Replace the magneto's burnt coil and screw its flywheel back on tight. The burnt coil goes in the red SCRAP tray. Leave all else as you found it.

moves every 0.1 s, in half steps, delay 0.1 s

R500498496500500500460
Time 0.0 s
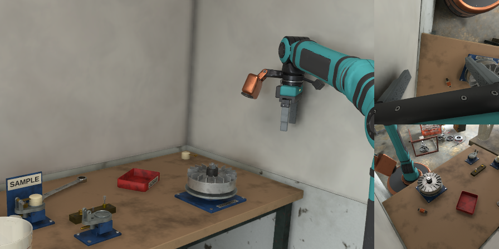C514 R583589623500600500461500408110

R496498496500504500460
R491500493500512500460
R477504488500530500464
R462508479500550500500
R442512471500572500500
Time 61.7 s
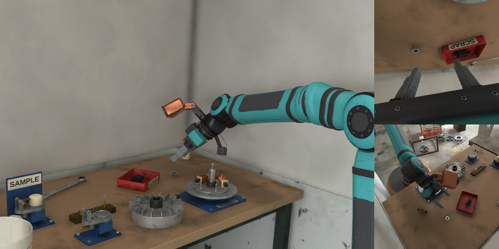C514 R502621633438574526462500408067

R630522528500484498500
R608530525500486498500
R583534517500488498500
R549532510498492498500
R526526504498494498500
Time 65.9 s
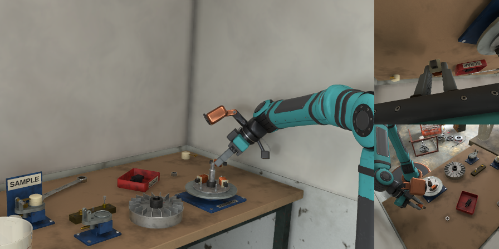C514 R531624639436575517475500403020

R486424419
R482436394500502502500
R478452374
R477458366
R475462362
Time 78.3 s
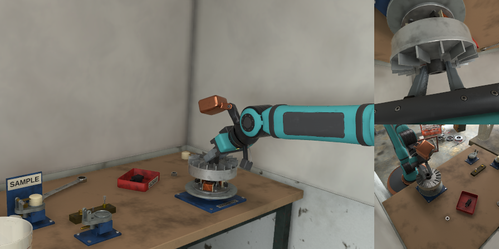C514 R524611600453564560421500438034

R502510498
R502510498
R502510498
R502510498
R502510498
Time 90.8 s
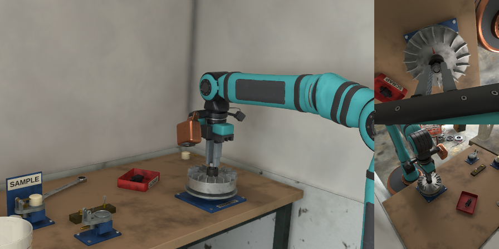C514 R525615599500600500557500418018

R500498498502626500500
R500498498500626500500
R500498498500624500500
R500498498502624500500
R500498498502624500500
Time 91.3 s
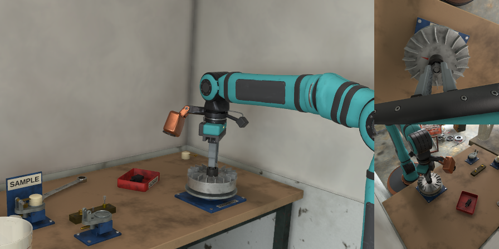C514 R525615599500600499465500406018

R500498498500626500500
R500498498500626500500
R500498498500626500500
R500498498500624500500
R500498498500624500500
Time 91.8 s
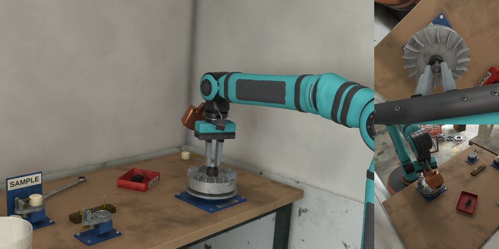C514 R525615599500600500403500475018

R500498498500626500500
R500498498500626500500
R500498498500626500500
R500498498500624500500
R500498498500626500500
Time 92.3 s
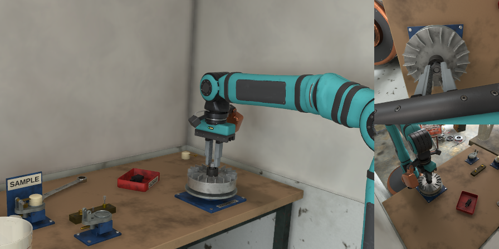C514 R525615599500600500424500565018

R500498498500626500500
R500498498500626500500
R500498498500624500500
R500498498500624500500
R500498498500618502500
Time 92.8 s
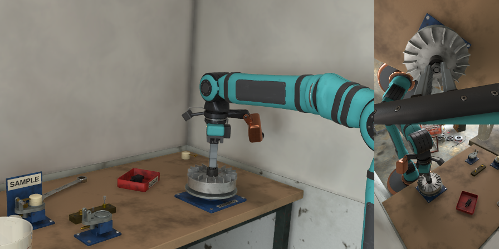C514 R525615599500600500511500599018

R500498498500582502500
R500498498500542502500
hold
hold
hold
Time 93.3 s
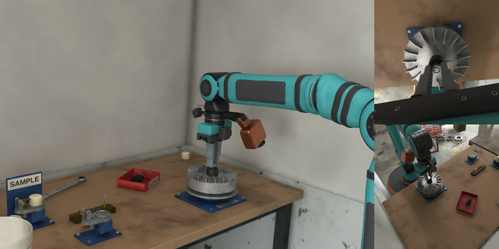C514 R525615599500600500562500578018

R500498498500500500511
hold
hold
hold
R502498498500474502500
R502498498500432502500
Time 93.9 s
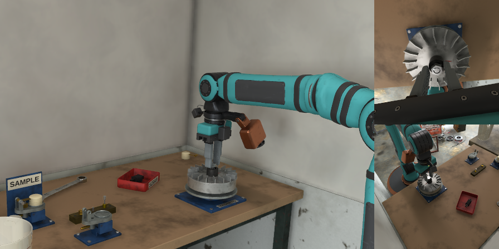C514 R525616599500600500562500578029

R502498498500392500500
R500496496500374500500
R500496496502370500500
R500496496502370500500
R502498498502370500500
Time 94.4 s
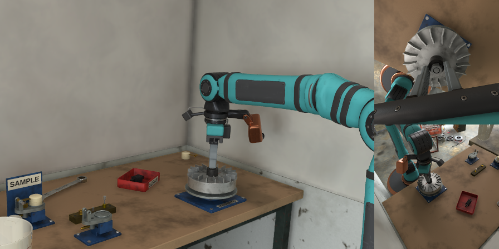C514 R525616599500600499494501600029

R502498498502368500500
R502498498500368500500
R502496498500368500500
R500496498502370500500
R500498498502370500500
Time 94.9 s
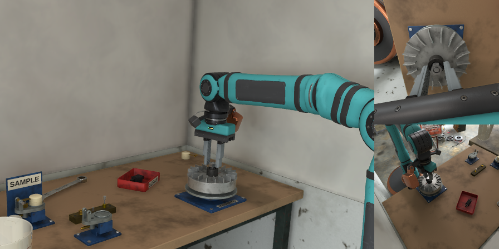C514 R525615599500600500412500548029

R500498496502370502500
R502498496500370500500
R502496498500370500500
R502496498500370500500
R500498498500370502500
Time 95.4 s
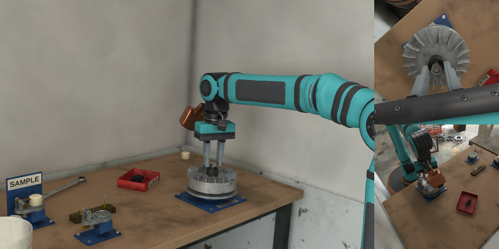C514 R525615599500600500412500452029

R500498498500370502500
R500498498500368500500
R502496498500368500500
R502498498500368500500
R502498498500370500500
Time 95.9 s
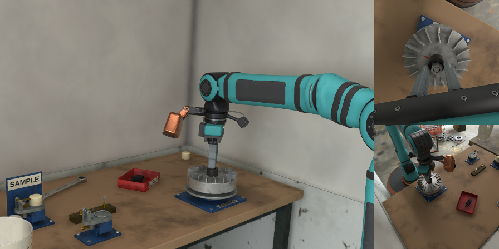C514 R525615599500600500494500400029

R500498498500370500500
R500496498500370500500
R500496498500370500500
R502496496500370500500
R502498496500394500500
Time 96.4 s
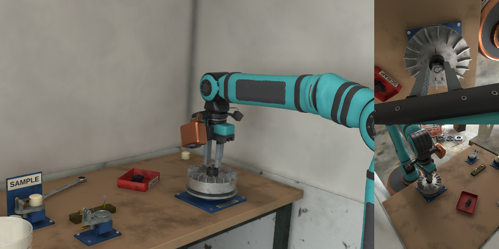C514 R525615599499600500581500441029

R502498498500436500500
R500498498
hold
hold
hold
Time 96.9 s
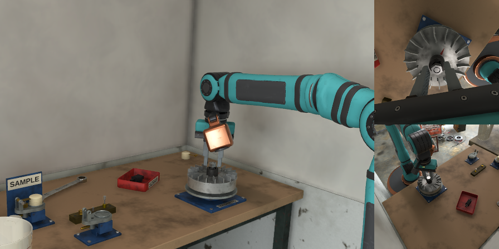C514 R525615599499600500599501486029

R502498498500500500471
hold
hold
hold
R500498498500524500500
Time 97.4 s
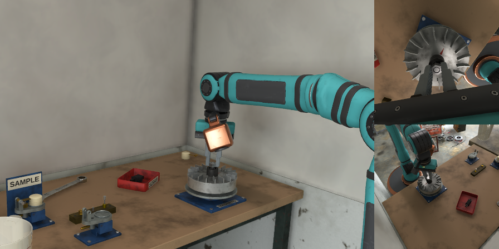C514 R525615599499600500599500486019

R500498498500566500500
R500498498500606500500
R500498498500626500500
R500498498500632500500
R500498498500632500500
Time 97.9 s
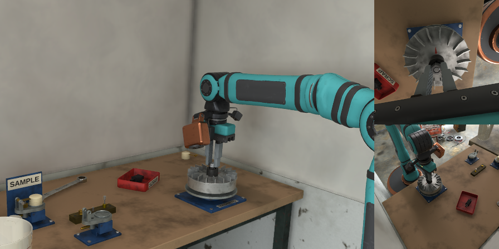C514 R525615599500600500572500431019

R500498498500632500500
R500498498500630500500
R500498498500630500500
R500498498500630500500
R500498498500630500500
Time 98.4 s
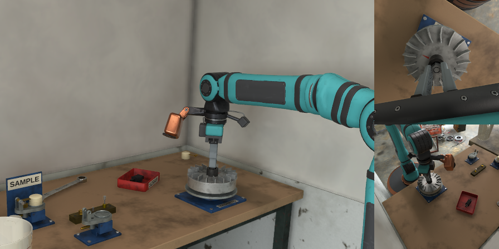C514 R525615599500600500480500402019

R500498498500630500500
R500498498500630500500
R500498498500632500500
R500498498500632500500
R500498498500632500500
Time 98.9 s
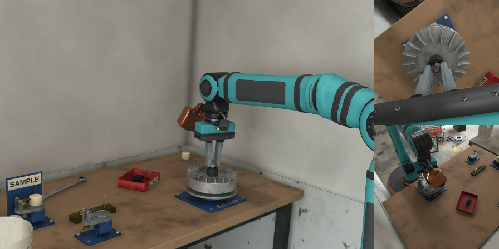C514 R525616599500600500406500465019

R500498498500630500500
R500498498500630500500
R500498498500630500500
R500498498500630500500
R500498498500630500500
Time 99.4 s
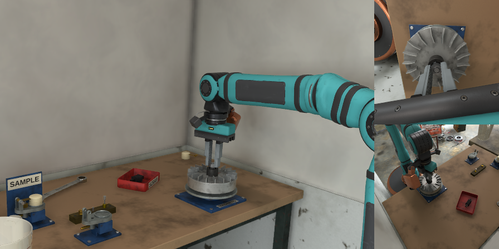C514 R525616599500600500420500560019

R500498498500630500500
R500498498500632500500
R500498498500632500500
R500498498500632500500
R500498498500630500500
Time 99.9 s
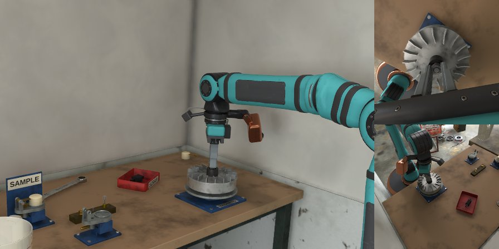C514 R525616599500600500509500600019

R500498498500606500500
R500498498500564500500
hold
hold
hold
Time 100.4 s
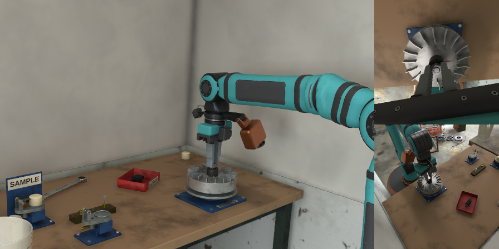C514 R525616599500600500562500578019

R500498498500498500511
hold
hold
hold
R502496498502492500500
R502496498502456500500
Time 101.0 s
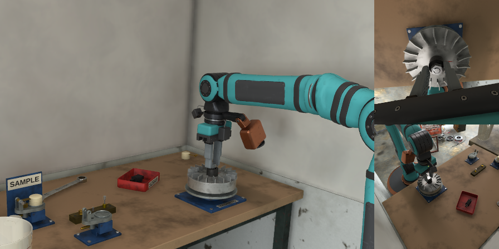C514 R525616599500600500562500579030

R502496498500412500500
R502498496500380500500
R500498498500370500500
R500498496502370500500
R500498498500370500500
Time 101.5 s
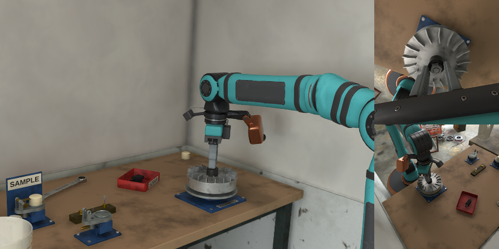C514 R525616599500600500504500600030

R502498496500370500500
R502498498500368500500
R502496498502368500500
R500496498502370500500
R500496498500370502500
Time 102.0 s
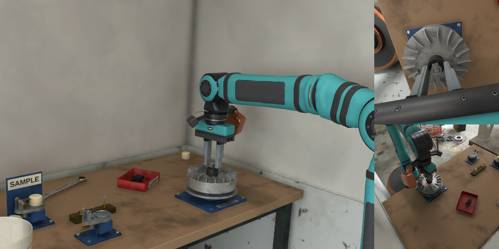C514 R525616599500600500418501557030

R500498496500370502500
R502498498500370500500
R502498496502370500500
R502498498500370500500
R502498498500368502500
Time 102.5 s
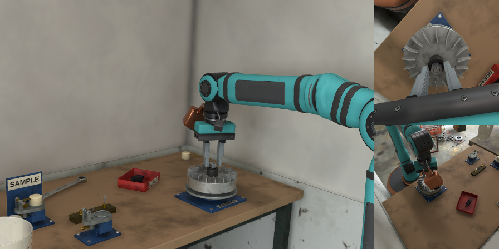C514 R525616599501600500408501461030

R502498498500368500500
R500496498500368500500
R500496496500370500500
R500498498500370500500
R502498498500370500500
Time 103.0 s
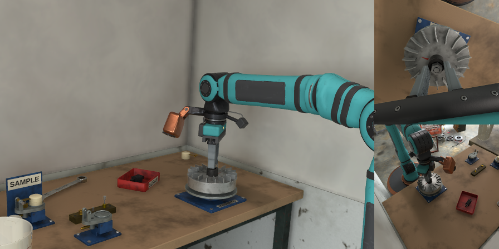C514 R525616599500600500484500401030

R502498498500370500500
R500498498498370500500
R500498498498370500500
R500498498500370500500
R502496498500376500500
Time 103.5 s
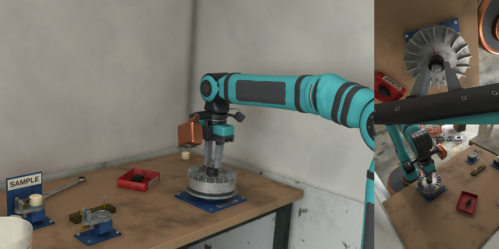C514 R525616599500600500575500433030

R502496496500414500500
R502496498500456498500
R500498498
hold
hold
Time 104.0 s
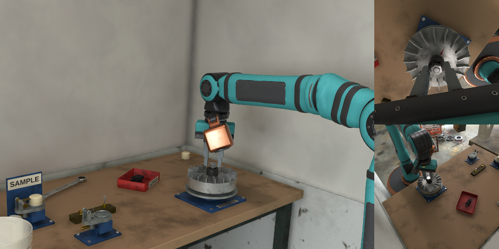C514 R525616599500600500599500486030

R502498498500502500471
hold
hold
hold
R500498498500508500500
